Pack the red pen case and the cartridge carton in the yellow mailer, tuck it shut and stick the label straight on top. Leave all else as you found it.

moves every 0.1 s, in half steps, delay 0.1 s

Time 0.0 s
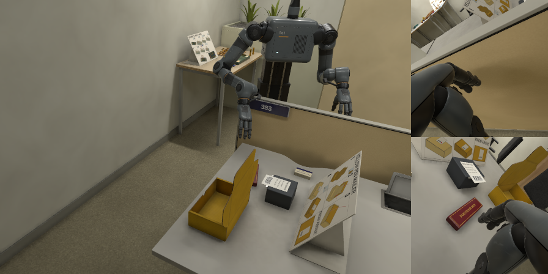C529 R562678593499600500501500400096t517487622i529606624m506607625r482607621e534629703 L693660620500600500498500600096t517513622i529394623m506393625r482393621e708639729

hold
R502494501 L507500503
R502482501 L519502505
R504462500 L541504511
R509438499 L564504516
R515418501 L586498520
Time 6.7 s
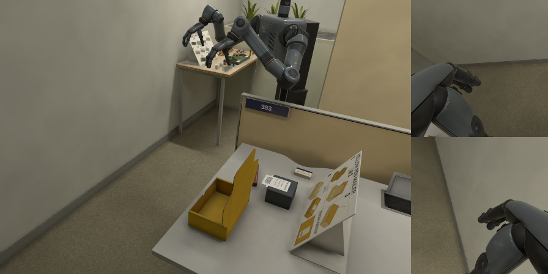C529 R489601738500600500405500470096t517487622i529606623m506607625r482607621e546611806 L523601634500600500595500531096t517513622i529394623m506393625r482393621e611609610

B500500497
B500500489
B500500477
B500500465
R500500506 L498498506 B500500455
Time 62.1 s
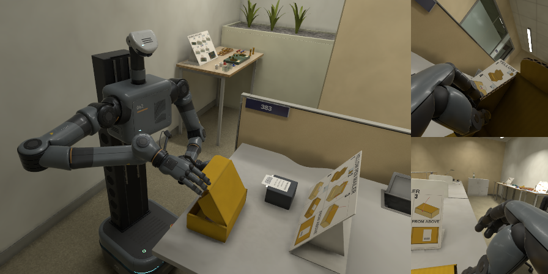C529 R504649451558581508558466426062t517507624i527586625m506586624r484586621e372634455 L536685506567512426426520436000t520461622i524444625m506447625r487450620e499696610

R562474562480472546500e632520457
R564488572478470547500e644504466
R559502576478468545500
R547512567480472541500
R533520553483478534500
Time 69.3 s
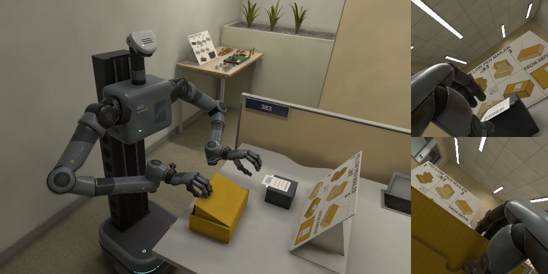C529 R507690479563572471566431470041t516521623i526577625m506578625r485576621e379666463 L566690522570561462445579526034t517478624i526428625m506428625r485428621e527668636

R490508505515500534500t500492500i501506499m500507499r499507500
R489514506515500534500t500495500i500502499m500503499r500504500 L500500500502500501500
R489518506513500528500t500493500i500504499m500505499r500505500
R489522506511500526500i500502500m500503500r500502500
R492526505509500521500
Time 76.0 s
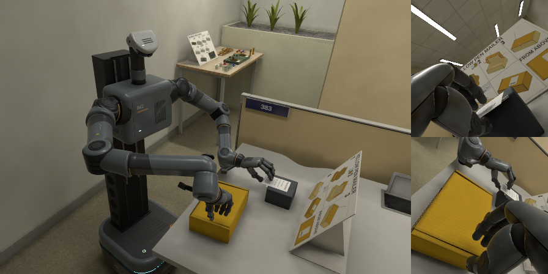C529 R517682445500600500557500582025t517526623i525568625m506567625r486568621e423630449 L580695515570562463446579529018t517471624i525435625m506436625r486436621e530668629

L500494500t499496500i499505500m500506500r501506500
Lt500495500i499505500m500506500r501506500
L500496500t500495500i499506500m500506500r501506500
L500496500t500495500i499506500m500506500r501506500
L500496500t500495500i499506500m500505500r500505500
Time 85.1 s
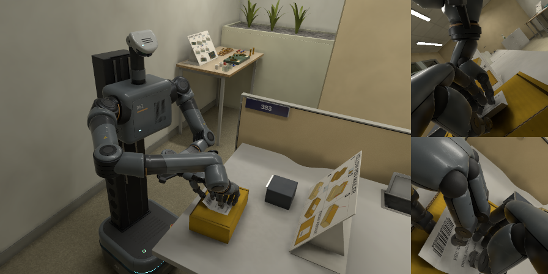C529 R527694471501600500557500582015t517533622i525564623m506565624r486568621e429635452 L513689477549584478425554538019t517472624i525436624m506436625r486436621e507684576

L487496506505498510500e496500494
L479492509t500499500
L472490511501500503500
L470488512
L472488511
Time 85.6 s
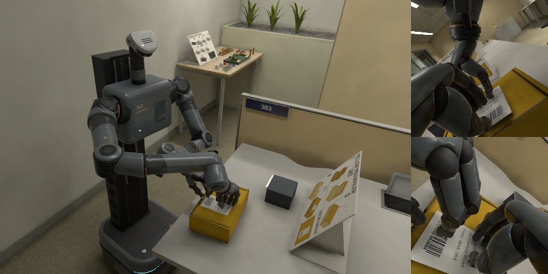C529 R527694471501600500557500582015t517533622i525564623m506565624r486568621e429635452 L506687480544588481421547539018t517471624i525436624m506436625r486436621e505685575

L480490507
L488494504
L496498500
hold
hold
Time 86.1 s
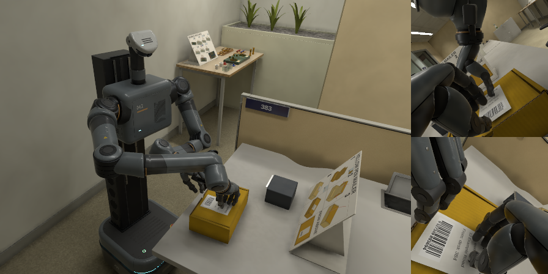C529 R527694471501600500557500582015t517533622i525564623m506565624r486568621e429635452 L503685481544588481421548539018t517471624i525436624m506436625r486436621e504685575

hold
hold
hold
L503502497
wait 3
R495516496t499493501i500503501m500502501 L509498504502502501500t500505500i501494500m500494500r500495500
R494512498t499491501i500504501m500503501r500501500 L518490514503504503500t500511500i501489500m500489500r499489500
R493502502t500491501i500505501m500504501r500502500 L533476526504508506500t500516500i501485500m500485500r499489500
R489492506i500505501m500505501r500503500 L545464539505512508500t500517500i502483500m500483500r499487500e537496538
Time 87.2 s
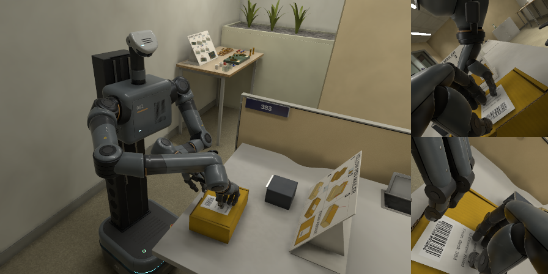C529 R527694471501600500557500582020t517530622i525566624m506566624r485569621e428635452 L506684483542589481421546541033t517478624i526428625m506428625r485428621e507685578

R482486512t500494501i500504501 L556456549506514511500t500518500i502483500m500483500r499485500e543494549
R475482514t500498500 L562450556506516511500t500515500i501485500m500485500r498483500
R466490517t500499500 L566446557507516509500r499487500
R463498518e465490491 L566448557509516510500
R469508514e471494493 L560454551509514510500
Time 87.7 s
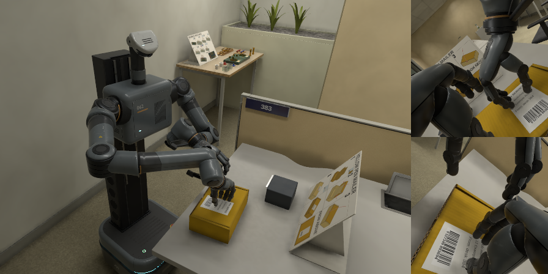C529 R520691475500600500557500582032t517523623i526571625m506571625r485571621e421633449 L523670499529594482425534557079t517501624i528406625m506405625r483405621e517684592

R477514510e478500496 L550460543505512508500
R484520507e490504498 L535472531504508506500
R493518502 L523482519503504503500
R497514501 L510492508
R498514499 L504498501500500500500
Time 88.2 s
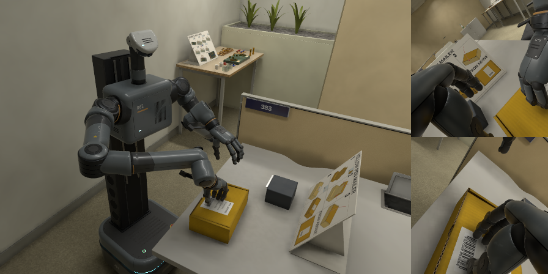C529 R516694476501600500557500582031t517523623i526571625m506571624r485571621e418633449 L531663506523596484427528563080t517501624i528405625m506405625r483405621e520682597

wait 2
Rt500501501
hold
Ri500500499
hold
Rt500497500i500502499m500502500r500502500
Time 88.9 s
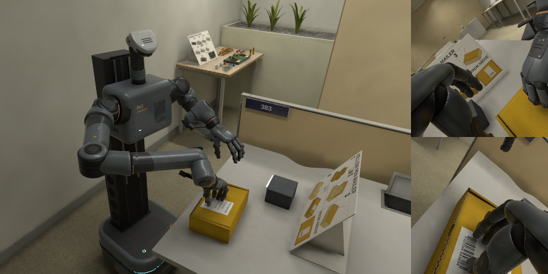C529 R516694476500600499557500582031t517523624i526570624m506571624r485571621e418633449 L532663507523596483427528563080t517501624i528405625m506405625r483405621e520682597

R498508499t500490500i501508501m500509501r499508500
R498500499t500483500i501513501m500516501r499512500
R498484495t500475499i501516500m500523500r499514500
R494468489t500480499i502516500m500527499r499516500
R487454473t500490500i501511500m500513499 L499500502
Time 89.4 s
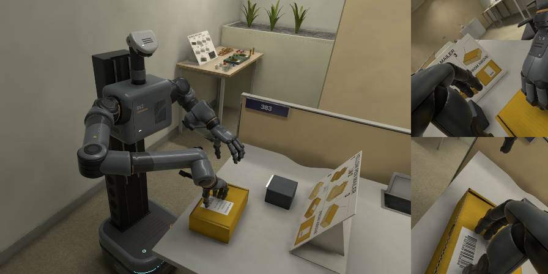C529 R516692476500600500557500582069t517503624i527586625m506591625r484586621e417632448 L532663506523596484427528563080t517501624i528405625m506405625r483405621e520682597

R481450456t500498500m500501500
R474450441
R468450428m500496500e472472496
R466452422m500498500r500501500
R466452422
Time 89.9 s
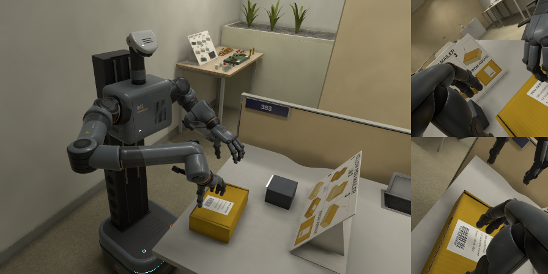C529 R509679461500600500557500582080t517498623i528594625m506596624r483594621e409625447 L532663506523596484427528563080t517501624i528405625m506405625r483405621e520683596

R469456430
R473464442
R480474458
R488484476
R495492490
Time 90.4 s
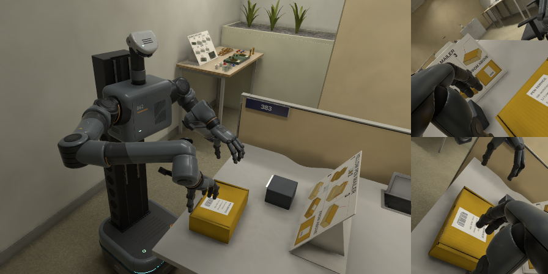C529 R502669445500600500557500582080t517498623i528594625m506595624r483595621e406623447 L532663506523596483427528563080t517501624i528405625m506405625r483405621e520683596

hold
hold
R500502500
hold
hold
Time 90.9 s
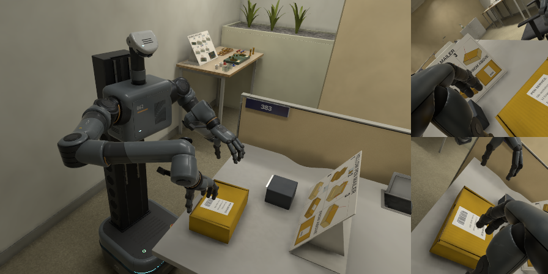C529 R501668445500600500557500582080t517498623i528594625m506595624r483595621e406623447 L532663506523596484427528563080t517501624i528405625m506405625r483405621e520683596

hold
hold
hold
hold
hold
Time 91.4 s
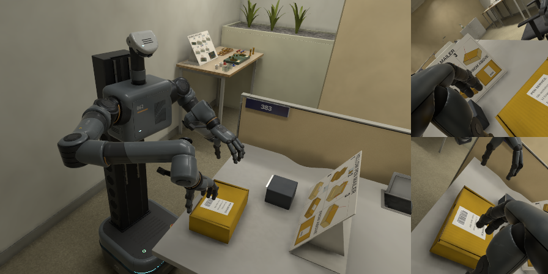C529 R501669445500600500557500582080t517498623i528594625m506595624r483595621e406623447 L532663506523596484427528563080t517501624i528405625m506405625r483405621e520683596

done
